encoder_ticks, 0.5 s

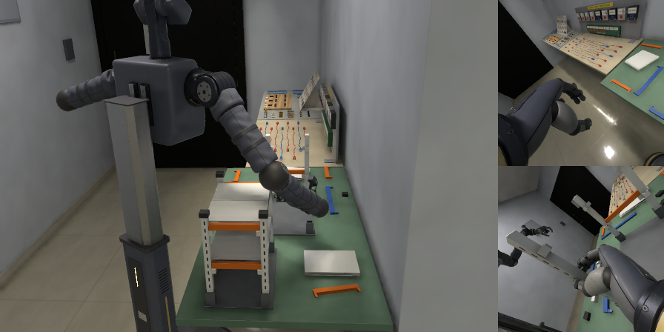R joints -3 43 -24 64 141 -89 -36, 296 -248 190, -54 84 3, 84 54 -1, 15, tips 15 33 124, 24 63 125, 6 63 125, -10 43 56, -22 42 51. L joints -46 65 48 126 67 -59 35, 408 423 385, 8 -25 -97, -98 -22 -3, 40, tips 15 -19 125, 24 -74 125, 6 -75 125, -10 -40 66, -22 -39 60. Torso joints 939. Base. Camera -971 -1202 903, 72 59 -36, 62 -78 -4
2014,2533,1779,2775,3652,1036,1635,15,15,33,124,24,63,125,6,63,125,-10,43,56,-22,42,51,1524,2783,2595,3484,2816,1376,2449,40,15,-19,125,24,-74,125,6,-75,125,-10,-40,66,-22,-39,60,939,0,0,2048

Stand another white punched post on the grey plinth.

2045,2500,1765,2696,3630,1007,1604,0,18,47,119,23,55,122,6,55,122,-10,43,56,-22,42,51,1524,2782,2596,3484,2816,1376,2449,40,15,-19,124,24,-74,125,6,-75,125,-10,-40,66,-21,-39,60,939,0,0,2048
